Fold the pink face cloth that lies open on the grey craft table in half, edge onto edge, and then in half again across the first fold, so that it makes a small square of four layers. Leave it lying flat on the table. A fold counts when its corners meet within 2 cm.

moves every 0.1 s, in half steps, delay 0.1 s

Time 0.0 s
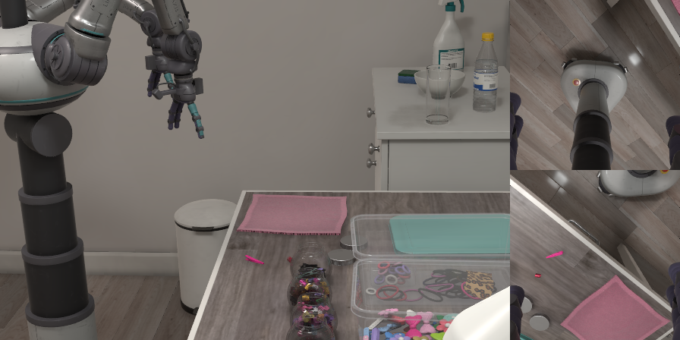C519 R462619664500600500437500578083t500450596i508549597m492549597e443526648 L442618734500600500563500422083t500550596i508451597m492451597e396555757

hold
R511498512500518500500 L504502490498512496500t500496500i500504500m500504500
R526496531500544500500 L509504476498528490500t500493500i500507500m500507500
R536496544500568497500 L511506464499542483500t500490500i500510500m500510500
R541496548500586497500 L512506463500552479500t500489500i500510500m500510500
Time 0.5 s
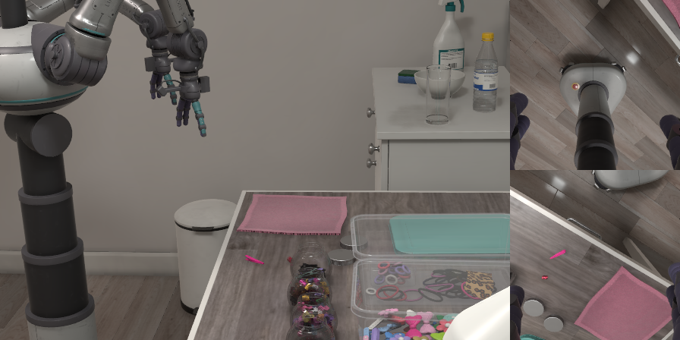C519 R466618670501600500462501593083t500450596i508549597m492549597e445527653 L444619729507600499548496412074t500543596i508458597m492458597e396555757

R538496548501592499500 L511506464502558477500t500491500i500511500m500511500
R535496542501594499500 L510506466503558476500t500493500i500511500m500511500
R532496540501594499500 L510504468506558473500t500495500i500509500m500509500
R530498538501594499500 L508504470509558473500t500495500i500504500m500504500
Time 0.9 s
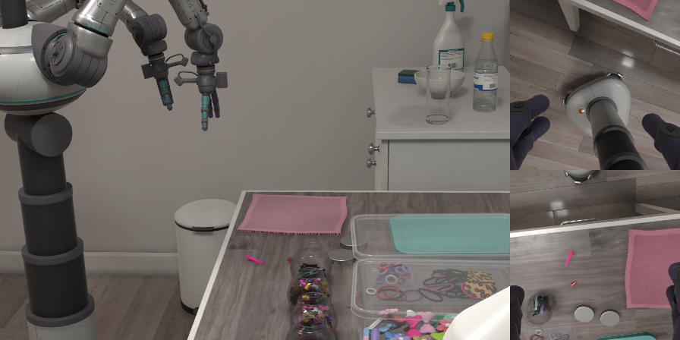C519 R474618679502600499530500595083t500450596i508549597m492549597e445530664 L446620722524597495505493400052t500534596i508470597m492470597e397556757

R530498535503594497500 L508504470510556471500t500494500i500503500m500503500
R529496534503594497500 L509506473511554470500t500498500i500505499m500505499
R529496534503594497500 L507506474515554468500t500484498i500517497m500517497
R529496534501594499500 L507506474518552468500t500501500i500501500m500501500
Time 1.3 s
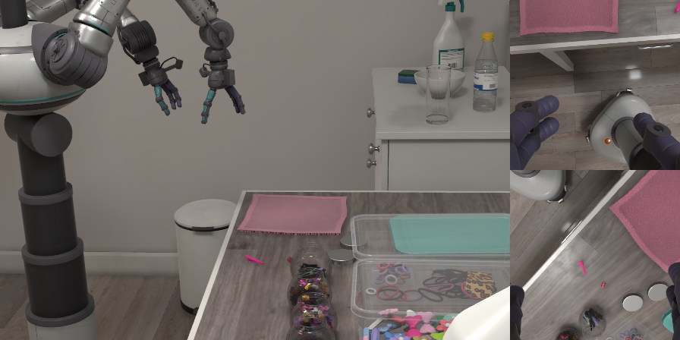C519 R480617687503600499585498553083t500450596i508549597m492549597e443534675 L448621716542590490464506407038t500527596i508477596m492477596e397556756

R529498534503594497500 L509504473521552468500t500501500i500496501m500496501
R527498533503594497500 L509504473524550468500t500505500i500492501m500492501
R527496533503594497500e501526528 L509504473527548465500
R529496534503594497500e511522515 L509506473529546465500
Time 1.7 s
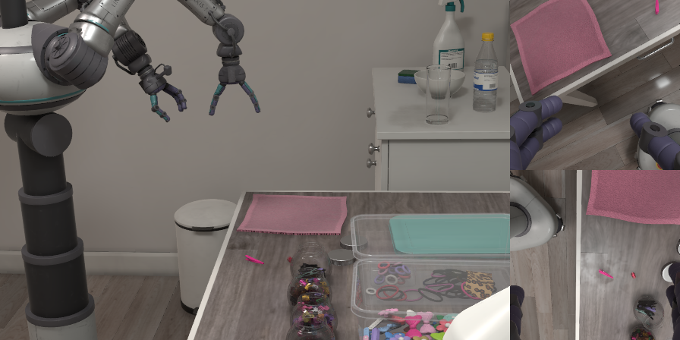C519 R486617694504600499599496486083t500450596i508549597m492549597e442540683 L451622710558580487438533429042t500528596i508474597m492474597e399557754

R530498535506596497500e515524513 L509506473531544466500
R530498535506596497500e513526515 L510506471534544466500
R530496538506596497500e518530513 L511506470534542466500
R533496538504596496500e516536515 L510506468537540466500
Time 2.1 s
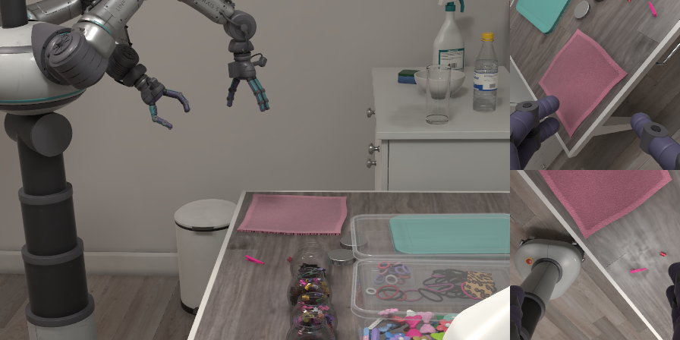C519 R492616701505600499573496431083t500450596i508549597m492549597e445544686 L453623705571569484432560458043t500528596i508473597m492473597e402560753

R536496541506594497500 L511506467538536467500
R538496545506594497500 L512506463539534466500
R539496546504584498500 L512506463537530471500
R536496544504570498500 L512506465531524477500
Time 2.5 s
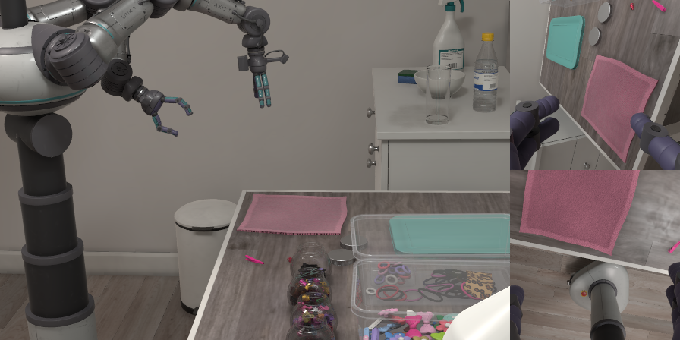C519 R501615712506600498505498400083t500450596i508549597m492549597e450557690 L456625696582554481445584500043t500528596i508473597m492473597e409564743

R526496531503546497500 L509504476520514483500
R511496515501520499500
hold
hold
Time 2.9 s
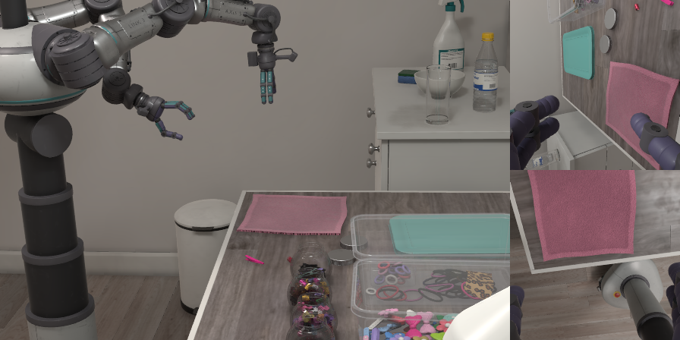C519 R504615716506600498484499401083t500450596i508549597m492549597e454563689 L457625693585550480452587511043t500528596i508473597m492473597e411565739

hold
R500502500 L500502500e500508503
R500510500e499508501 L499510499e499514504
R500520500e499518501 L500518500e500522503
R499530499e499528501 L500528500e500528500
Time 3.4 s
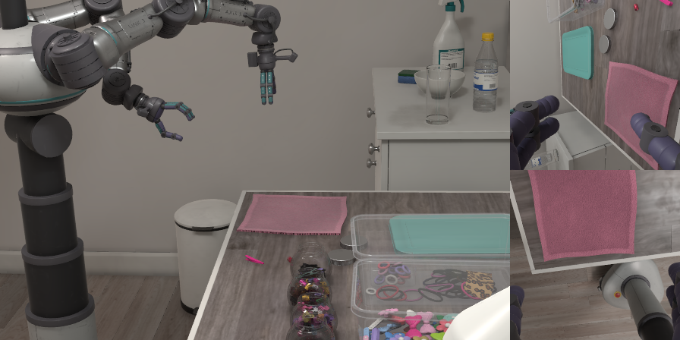C519 R504616716507600498485499401083t500450596i508549597m492549597e454564689 L457626693584550480452587511043t500528596i508473597m492473597e411566740

R499538499e500536500 L500538500e500538500
R500544500e500542500 L500546500e500546500
R500544500e500542500 L500546500e500544500
R500544500e500542500 L499544499e500542500
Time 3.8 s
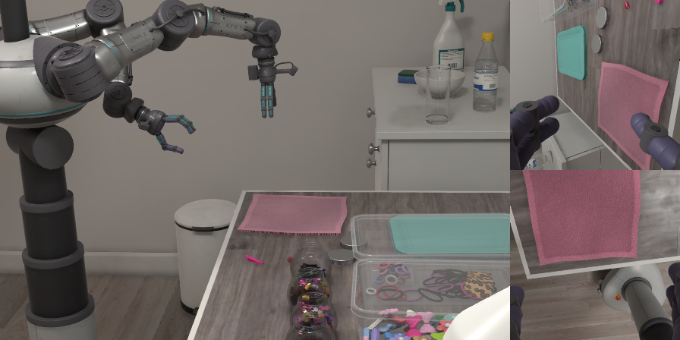C519 R504625716507600498485499401083t500450596i508549597m492549597e454574689 L457636693584550480451587511043t500528596i508473597m492473597e411577740

R500540500e500540500 L499540499e500540500
R500536500e500536500 L500536500e500536500
R500530500e497532500 L500532500e499532501
R499532499e497532500 L500532500e499532501
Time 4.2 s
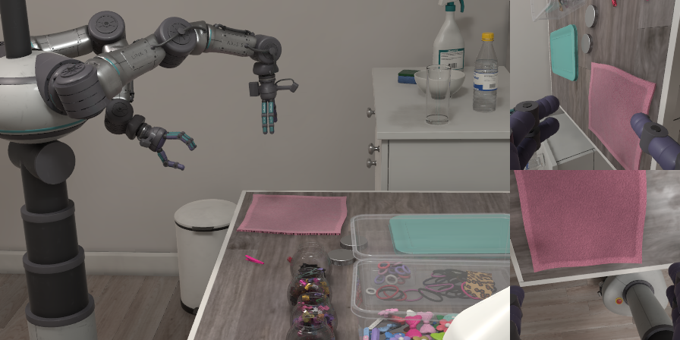C519 R504633716506600498485499401083t500450596i508549597m492549597e454580689 L457643693585550480452587511043t500528596i508473597m492473597e411583740

R499534499e499534499 L500534500e499534501
R500538500e500538500 L500538500e500538500
R500536500e500536500 L499536499e500536500
R500532500e500534500 L499532499e500532500
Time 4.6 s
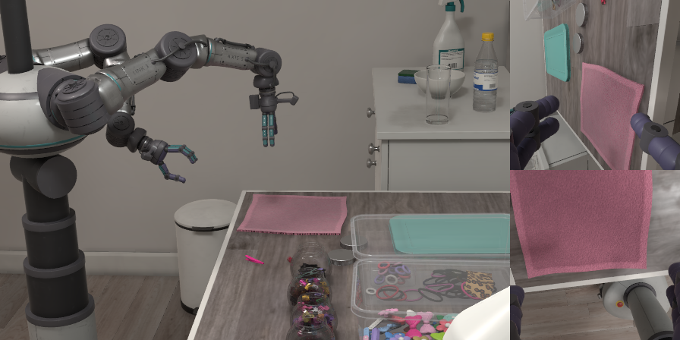C519 R504642716506600498485499401083t500450596i508549597m492549597e454590690 L457652693585550480452587511043t500528596i508473597m492473597e411593740

R500532500e500534500 L500532500e500532500
R500532500e500532500 L500532500e500532500
R500530500e499530499 L500530500e500530500
R499528499e499530499 L499530499e499530501
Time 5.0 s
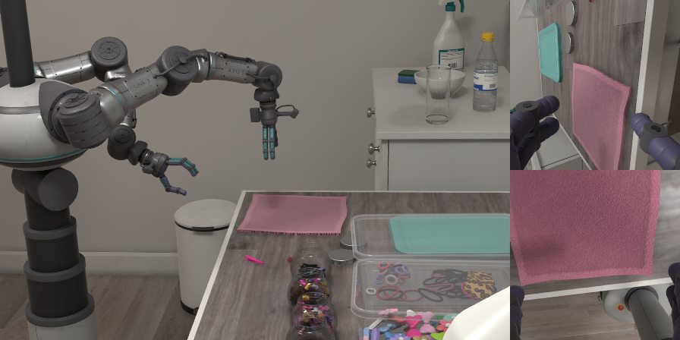C519 R504649716506600498485499401083t500450596i508549597m492549597e454597690 L457659693585550480452587511043t500528596i508473597m492473597e411599740

R499534499e499536499 L499536499e499536501
R500540500e500540500 L500540500e499540501
R500538500e500538500 L500536500e500536500
R499534501e500534500 L500532500e499532501
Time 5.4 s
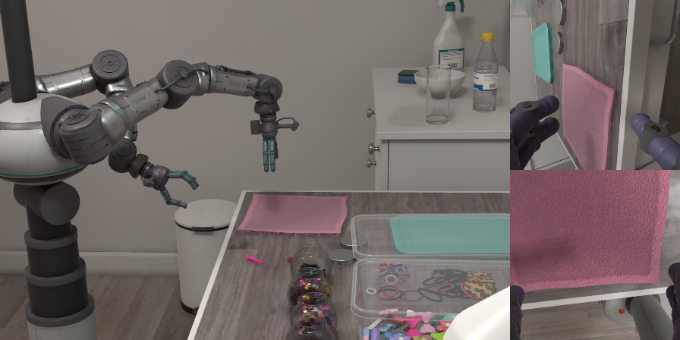C519 R504656716507600498485499401083t500450596i508549597m492549597e454603689 L457666693584550480451587511043t500528596i508473597m492473597e411606740

R499534501e500534500 L500534500e500534500
R500532500e500532500 L500532500e500532500
R500528500e497530500 L500530500e499530501
R499530499e497532500 L499530499e499532501
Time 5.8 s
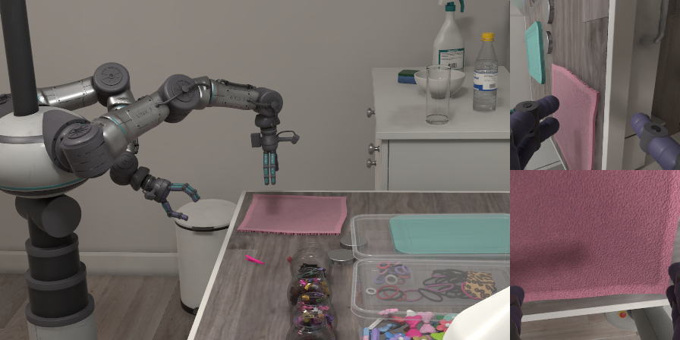C519 R504664716506600498485499401083t500450596i508549597m492549597e454612690 L457674693584550480452587511043t500528596i508473597m492473597e411614740

R499538499e500538500 L499538499e500536500
R500538500e500540500 L500538500e500538500
R500530500e500534500 L500530500e499532501
R500520500e499528499 L500520500e496522502
